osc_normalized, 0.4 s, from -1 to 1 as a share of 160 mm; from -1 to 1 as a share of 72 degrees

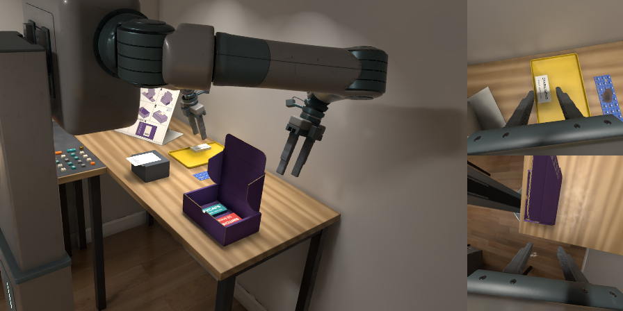R 568 -222 243, -34 0 -94, 94 -1 -34, 66. L 723 449 89, 34 -1 -94, -1 -100 1, 57. Base. Camera -283 -891 766, 62 67 -42, 76 -64 10

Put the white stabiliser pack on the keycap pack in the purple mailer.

[-0.001, 0.000, 0.001, 0.000, 0.000, 0.000, -0.02, 0.008, 0.008, 0.001, 0.000, 0.000, 0.000, 0.11, 0.000, 0.000, 0.000]
